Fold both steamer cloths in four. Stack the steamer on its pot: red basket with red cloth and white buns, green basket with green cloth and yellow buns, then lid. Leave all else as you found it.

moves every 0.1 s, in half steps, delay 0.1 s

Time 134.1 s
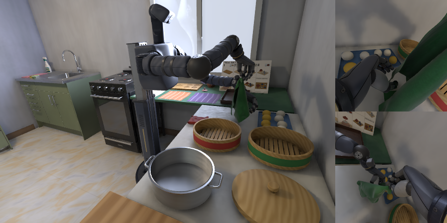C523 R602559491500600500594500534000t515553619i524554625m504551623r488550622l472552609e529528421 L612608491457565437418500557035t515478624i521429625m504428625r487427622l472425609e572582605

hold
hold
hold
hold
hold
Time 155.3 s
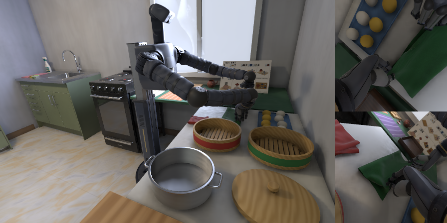C523 R600624485500600500512500599000t515557618i524551624m504552624r488550622l472552609e529562432 L622623531459582541442442557000t516455622i522445625m504445624r487449622l472448609e587563594

R501502495t504511494 L502500499499500498500
Ri497490495
L498500501
hold
hold
hold
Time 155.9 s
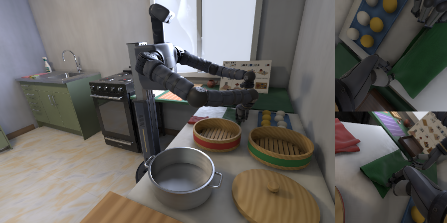C523 R600624485500600500512500599000t514558617i522551624m503553624r488550622l472552609e529562432 L622623531460582541441443558000t516455622i522445625m504445624r487449622l472448609e587563594

Ri497489495
hold
hold
Rt504510494
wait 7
Rt504508495i498490495
Rt503499501i498495498m501497499r499502500l500502500
Rt502484506i499503501m500503501r499507500l500505500 Lt501490496i499509496m500502499
Rt501478507i500507501m500505501r500507500l499507500 Lt500497499i499505498m500501500r500498500l500497500
Rt502475508i500507501r500506500l500506500 Lt500505502i499500500m500498501r500494500l500494500
Rt502471509i500509502l500504500 Lt499509503i499499500r500494500
Rt503464509i500513502m500506501r500505500l501505500 Lt500512502i499496499m500495500r500493500l500494500
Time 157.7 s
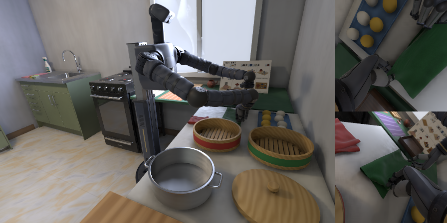C523 R600624485500600500512500599000t514556617i522552623m503554624r487558622l472559609e529562432 L622623531460582541441443557000t515459624i521444626m504444625r487445622l472443609e587563594

Rt504459509i499514502 Li500496500l500495500
Rt504456509i499515503l500503500 Lt500504500i500497500m500498500
Rt500493502i498502501m501502501
Rt498509499i499499500m501504501r500503500l500504500 Lt500501500i500498500m500498500r500497500l500498500
Rt498514498i500498499m501504500l500503500
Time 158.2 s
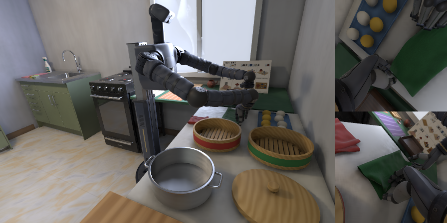C523 R600624485500600500512500599027t516521626i520565626m504561625r487562622l472564609e529562432 L622623531460582541441443557012t515467624i521440625m504440625r487440622l472437609e587563594

Rt499505498i501502499m500506500r500505500l500505500 Lt500503500i500496500m500496500r500496500l500496500
L502498499t500503500
Rt500496500i500505500m500506500r500506500l500506500 Lt500504500i500496500m500496500r500496500l500496500
R498498501m500504500 L503496498t500503500
Rt500495500i500506500m500505500r500505500l500506500 L505496497t500504500i500497500m500496500r500496500l500496500
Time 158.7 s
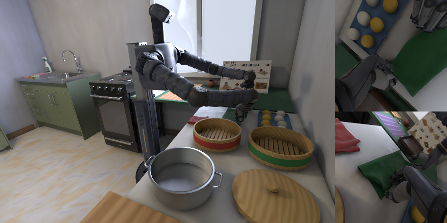C523 R600624485500600500512500599029t515525624i521569625m504570625r487570622l472572609e529562432 L622623531460582541441443557022t515471624i521435625m504435625r487434622l472432609e587563594

R501496502i500504500 L506496494
R501494502t500496500i500504500m500503500r500503500l500503500e503490498 L513496490t500503500i500497500m500497500r500498500l500497500
R501486502r500502500 L526494482
R501482502t500498500m500502500r500502500l500501500 L530492477t500503500i500497500m500498500r500498500l500498500
R499480503l500501500 L522490479t500502500
